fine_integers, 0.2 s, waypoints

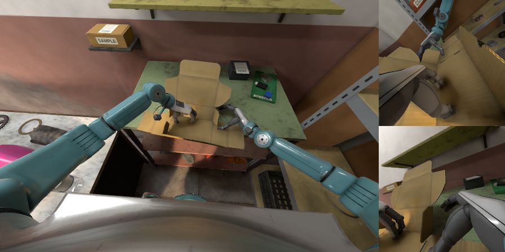R 533 -121 837, 22 86 -45, 97 -15 20, 92, tips 5 -12 119, 21 95 125, 4 95 125. L 506 56 817, 1 -1 -100, -23 97 -1, 58, tips 15 -11 124, 21 -83 126, 4 -85 125. Base. Head 4 57. Camera 140 4 1339, 54 4 -84, 7 -100 0
53267,-12113,83662,-16454,-15957,-12054,9209,469,-1229,11898,2128,9488,12519,382,9473,12479,50558,5596,81743,-3607,31108,-104,5756,1495,-1131,12437,2137,-8276,12581,372,-8496,12548,0,0,0,699,9985

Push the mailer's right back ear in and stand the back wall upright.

54774,-11782,84379,-17178,-13836,-11245,8173,1480,-143,12406,2127,9475,12513,342,9405,12456,50245,5929,80120,-3834,31172,41,5962,1673,-968,12510,2121,-8289,12505,327,-8672,12636,43,-12,1,665,9991
